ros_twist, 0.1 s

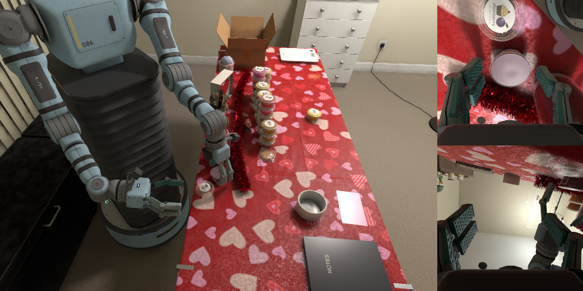R 535 -42 96, 63 76 -16, -78 60 -19, 100. L 501 143 40, 1 9 -100, -99 11 0, 79. Camera 977 -258 773, -55 46 -70, 64 77 0

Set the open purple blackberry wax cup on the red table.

right_twist: {linear: {x: 0.000, y: 0.000, z: 0.000}, angular: {x: 0.00, y: 0.00, z: 0.00}}
right_gripper: {position: 0.100}
left_twist: {linear: {x: 0.002, y: 0.001, z: 0.142}, angular: {x: 0.00, y: 0.00, z: 0.00}}
left_gripper: {position: 0.079}
